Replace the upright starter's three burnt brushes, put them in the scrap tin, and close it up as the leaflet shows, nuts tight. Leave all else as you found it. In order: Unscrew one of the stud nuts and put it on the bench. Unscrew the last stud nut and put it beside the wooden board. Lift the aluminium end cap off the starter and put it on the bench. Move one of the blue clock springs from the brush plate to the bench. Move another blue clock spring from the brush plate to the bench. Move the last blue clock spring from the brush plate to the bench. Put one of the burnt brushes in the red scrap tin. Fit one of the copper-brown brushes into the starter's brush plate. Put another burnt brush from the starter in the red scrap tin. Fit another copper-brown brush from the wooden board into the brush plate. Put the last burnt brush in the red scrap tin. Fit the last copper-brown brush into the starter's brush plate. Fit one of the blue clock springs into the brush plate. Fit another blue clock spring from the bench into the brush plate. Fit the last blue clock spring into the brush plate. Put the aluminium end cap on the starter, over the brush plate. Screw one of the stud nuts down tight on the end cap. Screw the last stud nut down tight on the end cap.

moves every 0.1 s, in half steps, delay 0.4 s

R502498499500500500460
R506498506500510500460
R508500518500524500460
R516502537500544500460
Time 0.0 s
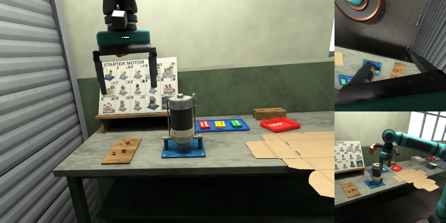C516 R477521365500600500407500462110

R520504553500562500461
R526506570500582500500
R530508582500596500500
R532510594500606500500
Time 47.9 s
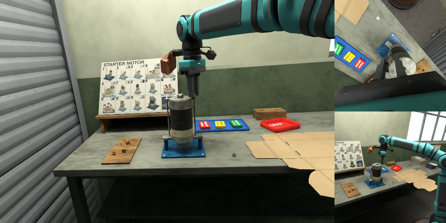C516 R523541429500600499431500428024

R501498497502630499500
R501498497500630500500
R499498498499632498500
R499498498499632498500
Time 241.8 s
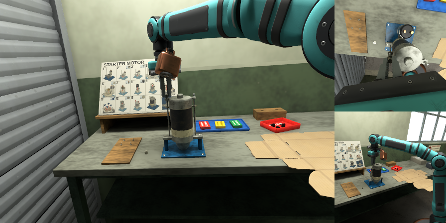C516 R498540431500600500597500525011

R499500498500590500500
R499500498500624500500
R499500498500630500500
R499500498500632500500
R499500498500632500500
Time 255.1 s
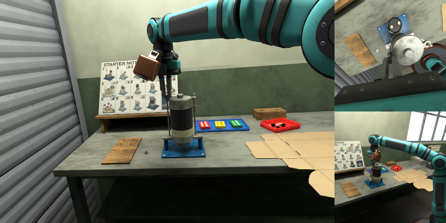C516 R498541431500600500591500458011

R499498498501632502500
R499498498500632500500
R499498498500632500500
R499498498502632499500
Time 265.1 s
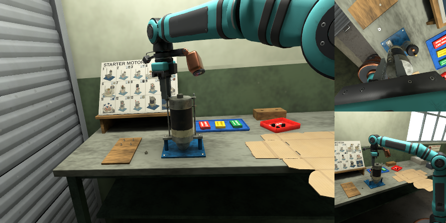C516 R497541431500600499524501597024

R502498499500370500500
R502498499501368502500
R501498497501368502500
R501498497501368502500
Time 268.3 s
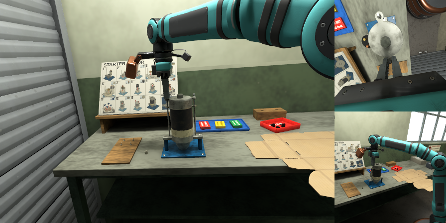C516 R498541431500600499473499404011

R499498498502630499500
R499498498502630499500
R499498498502630499500
R499498498500630500500
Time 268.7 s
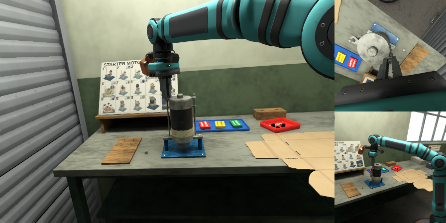C516 R498541431500600499417500444011

R499498498500628500500
R499498498500628500500
R499498498500630500500
R499498498500614500500
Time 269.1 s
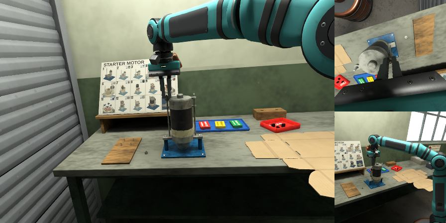C516 R498541431500600500402500522011

R499498498500572500500
R499498498500532500500
hold
hold
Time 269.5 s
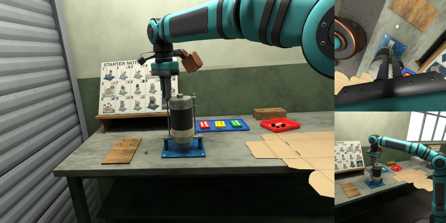C516 R497542431500600500447500585011

hold
R499498498500544500500
R499498498500588500500
R499498498500622500500
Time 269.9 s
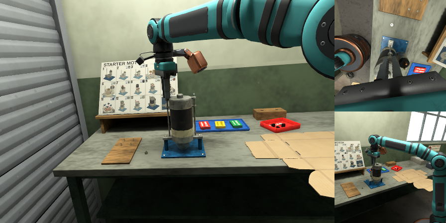C516 R497542431500600500468500595011

R499498498500628500500
R501498497500630500500
R501498497500624500500
R501498497500588500500
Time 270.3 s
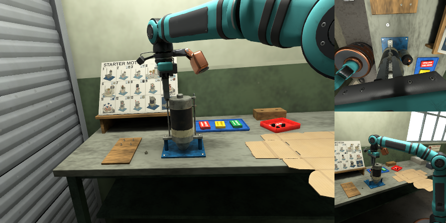C516 R497542431500600500499500600011

hold
hold
R501498497499502503500
hold
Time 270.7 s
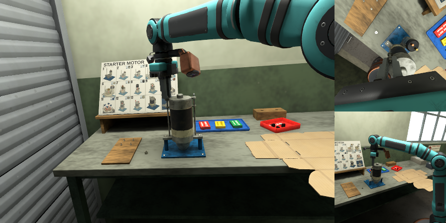C516 R497542431501600500569499573012

hold
R501498497500500500510
R501498497500500500507
hold
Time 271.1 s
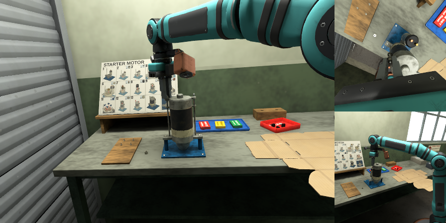C516 R497542431500600500576500565012

hold
R502496499
hold
R502494499
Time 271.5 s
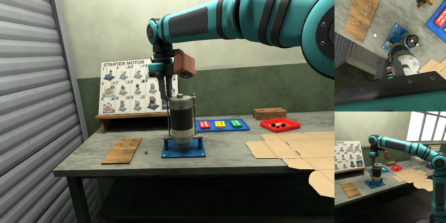C516 R497542431500600500576500565019

R502488499
R501482497
R501468497
R499460498500498500500
R496458500500484500500
R488468500500466500500
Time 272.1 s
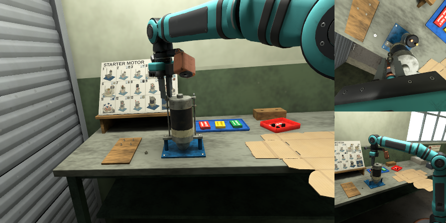C516 R497541431500600500576500565019

R478484501500442500500
R470498500500424500500
R462514501500406500500
R457526501500396500500
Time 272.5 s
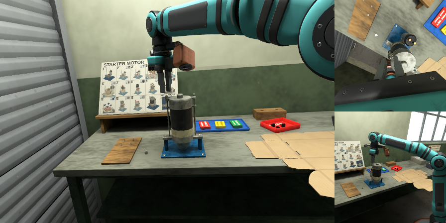C516 R497535431500600500575500566019

R453538501500386500500
R451550502501382502500
R453558501501378502500
R453566499501378502500
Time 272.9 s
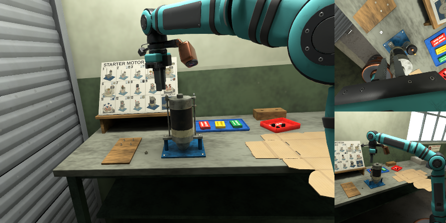C516 R491535432500600500533500594019

R455572498500376500500
R458578498500376500500
R464584497501376502500
R472586495501378502500
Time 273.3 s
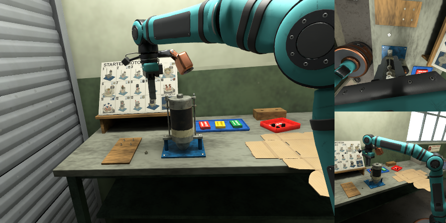C516 R483543432500600500470500595019

R482586492501378502500
R489586492501380502500
R496584493501382502500
R501582493501388502500
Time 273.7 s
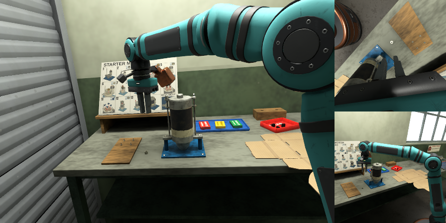C516 R475557432500600499412501548019

R505576493501398502500
R506570494501410502500
R505560497500426500500
R504550500500444500500
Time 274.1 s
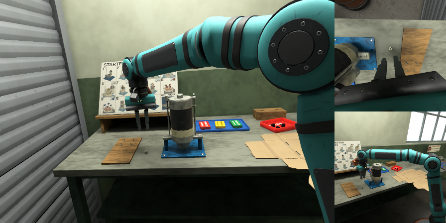C516 R472573431500600500403500476019

R499536503500468500500
R497526504
R497512504
hold
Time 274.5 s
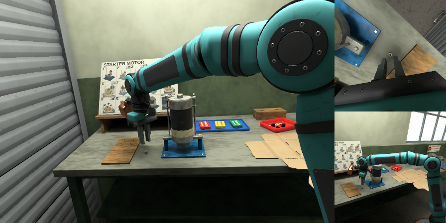C516 R473587430500600500436500423019

hold
hold
hold
hold
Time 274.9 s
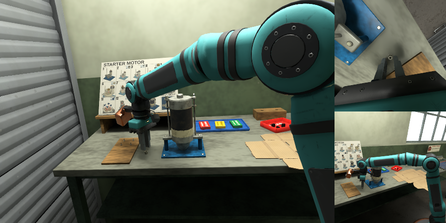C516 R472592431500600500444500417019

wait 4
R503504498500498500500
R503512498
R503520498
R502522499
R503518496
R503512496
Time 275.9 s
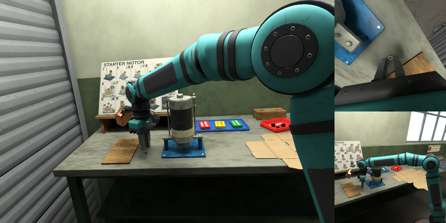C516 R472593431500600500444500417019

hold
R502500499
hold
R500498500501500502481
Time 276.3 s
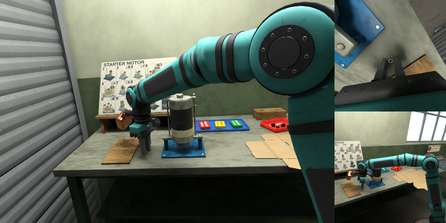C516 R472597431500600500444500417019

hold
hold
hold
hold
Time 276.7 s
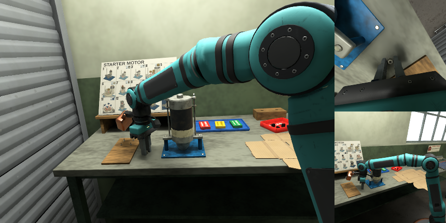C516 R472597431500600500444500417017

hold
R503490498
R503480498
R502464499
R502452499500498500500
R505432497500486500500
R513412495500474500500
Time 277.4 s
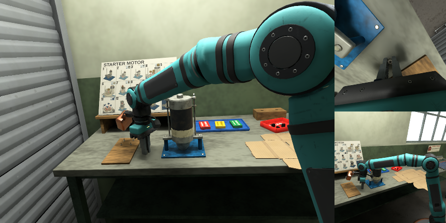C516 R472597431500600500444500417011

R521388493500456500500
R529374491500442500500
R539362488500424500500
R546356488499414498500
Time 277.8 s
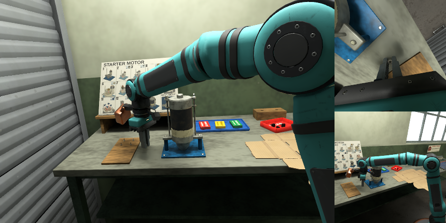C516 R473586430500600500450500413011

R558354488499402498500
R563358490499396498500
R576368492498390501500
R584380494498388501500
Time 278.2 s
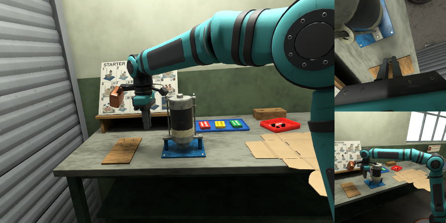C516 R478566429500600501484501401011

R592400497499388498500
R597420501501390497500
R599444502501396497500
R600462504499402498500
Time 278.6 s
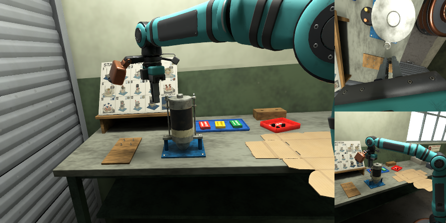C516 R489541428499600500546501411011

R594484505499414498500
R585498505499424498500
R569516505500440500500
R555528504500456500500
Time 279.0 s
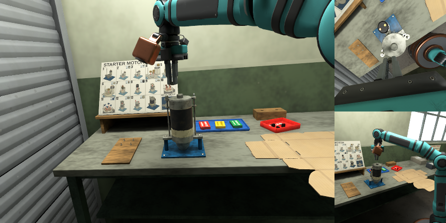C516 R506528428499600500591501460011

R533538502502474499500
R515540498
R503534498
R499526498
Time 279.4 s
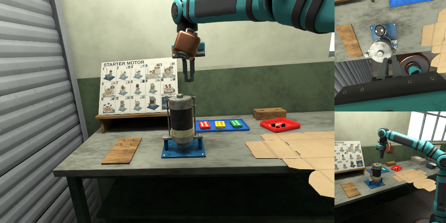C516 R520528429499600500600501504011

hold
hold
hold
hold
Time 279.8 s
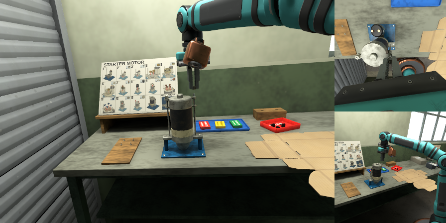C516 R523535429500600500599500512011

hold
hold
R499498498
hold
hold
R501498497
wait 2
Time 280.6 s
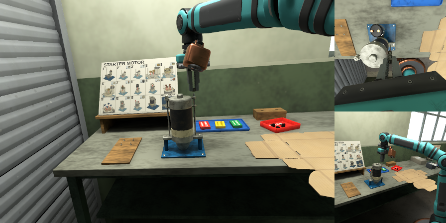C516 R523536429500600500599500511011

R501500497
R501504497
R499508498
R500508500
R500506500
R499504498
R500502496
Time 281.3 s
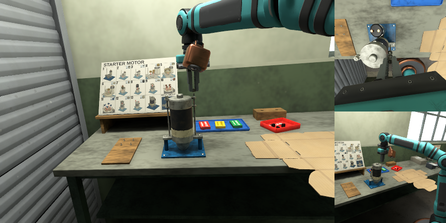C516 R523537429500600500599500511011

R502500495
R504502495
R503500498
R503498501
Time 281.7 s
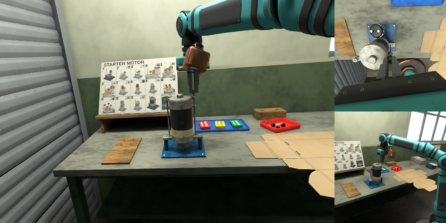C516 R523538429500600500599500511011

R498498501
R498500501
R499506498
R501510497500500500500
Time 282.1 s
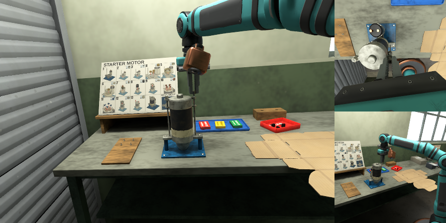C516 R523539429500600500599500512011

R501512497
R501508497
hold
hold
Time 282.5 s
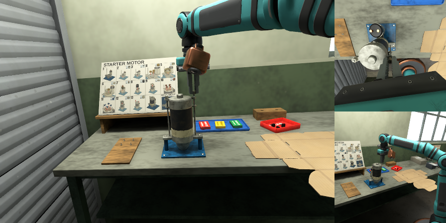C516 R523539429500600500599500511011

R501500497500544500500
R502500499500590500500
R501500497500624500500
R501500497500632500500
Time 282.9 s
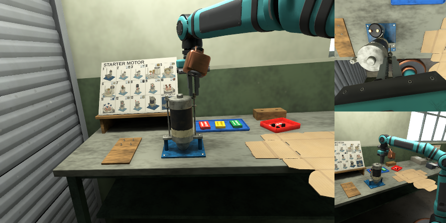C516 R523541429500600500599500511011

R501500497500632500500
R501500497500632500500
R501500497500632500500
R501500497500632500500
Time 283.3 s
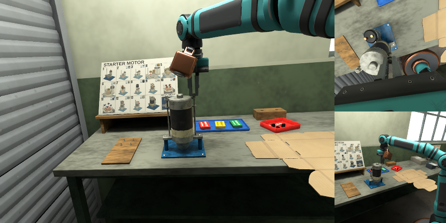C516 R523541429500600500592500460011

R501500497500632500500
R501500497500632500500
R499500498502632499500
R499500498502632499500
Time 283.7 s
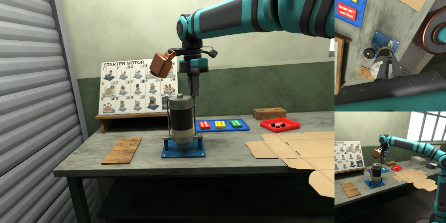C516 R523541429500600500535500406011

R499500498502632499500
R499500498500632500500
R499500498502632499500
R499500498502632499500
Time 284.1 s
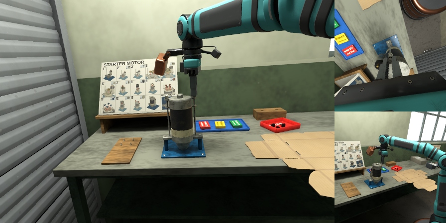C516 R523541429500600499465499406011

R499500498502630499500
R500500500500630500500
R500500500500632500500
R500500500500632500500
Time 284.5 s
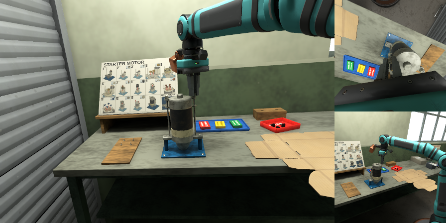C516 R523541429500600499408500460011

R500500500500632500500
R500500500500632500500
R500500500500632500500
R500500500500632500500
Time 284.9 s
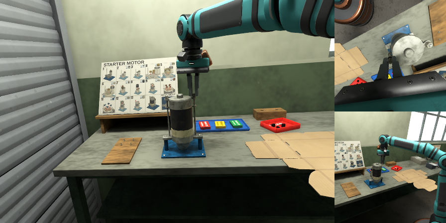C516 R523541429500600500408500538011

R500500500500632500500
R500500500500632500500
R500500500500632500500
R502500499500632500500
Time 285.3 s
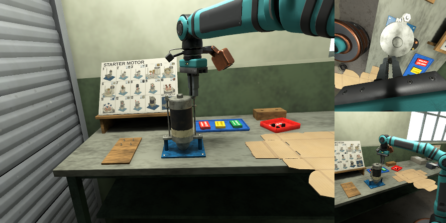C516 R523541429500600500464500593011

R502500499500612500500
R502500499500570500500
hold
hold
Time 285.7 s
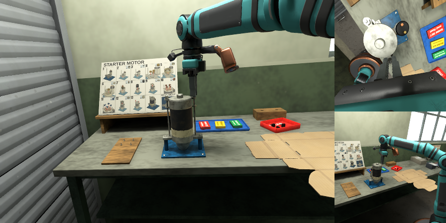C516 R523541429500600500552500586011

hold
R501500497500454500513
R501500497500410500500
R501498497500374500500
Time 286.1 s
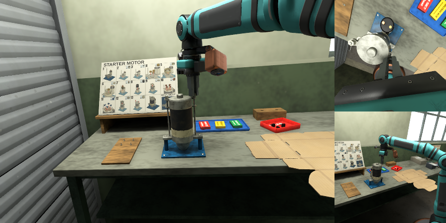C516 R523541429500600500581500558011

R501496497500370500500
R501496497500368500500
R501498497500368500500
R502498499500368500500
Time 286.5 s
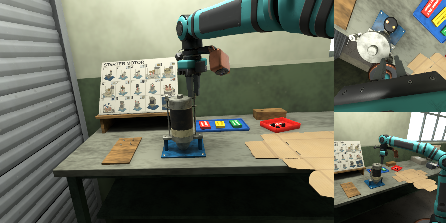C516 R523541429500600500566500575024

R502498499502368499500
R501498497502368499500
R501496497501368502500
R501496497501370502500
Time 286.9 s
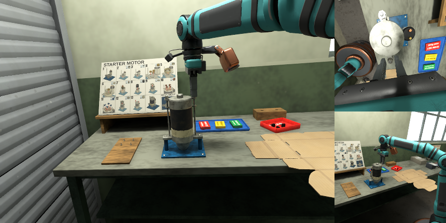C516 R523541429500600499481500598024

R502498499501370502500
R501498497502368499500
R501498497500368500500
R501498497500368500500
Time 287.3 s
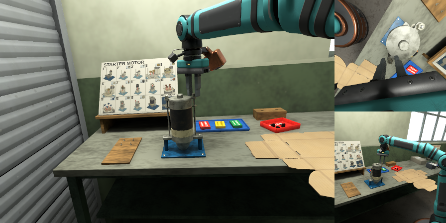C516 R523541429500600500421500561024

R502498499500370500500
R501498497501368502500
R501496497501368502500
R501498497498368501500
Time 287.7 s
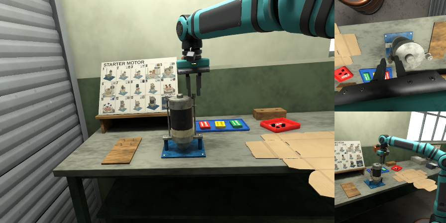C516 R523541429500600500403500475024

R500498500500370500500
R500498500500370500500
R499498498500368500500
R501496497500368500500
